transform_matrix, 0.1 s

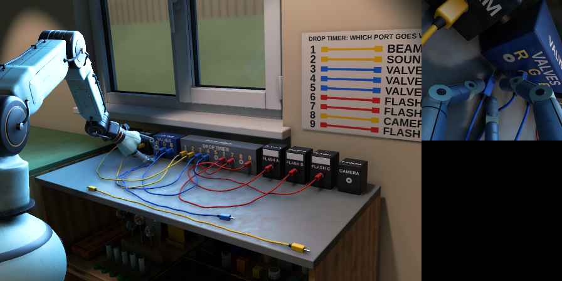R 644 270 20, 73 -22 -65, 6 -93 37, 23, tips 0 -19 146, 18 10 147, -16 10 146. Base. Camera -403 -844 484, 76 60 -27, 61 -79 -6
matrix: 0.682 0.058 0.729 0.644 0.308 -0.927 -0.215 0.270 0.663 0.372 -0.650 0.020; gripper: 0.023; thumb: 0.000 -0.019 0.146; index: 0.018 0.010 0.147; middle: -0.016 0.010 0.146
base: 0.000 0.000 0.000

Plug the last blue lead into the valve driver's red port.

matrix: 0.683 0.059 0.728 0.645 0.310 -0.926 -0.215 0.269 0.662 0.372 -0.651 0.017; gripper: 0.026; thumb: 0.000 -0.022 0.147; middle: -0.019 0.011 0.146
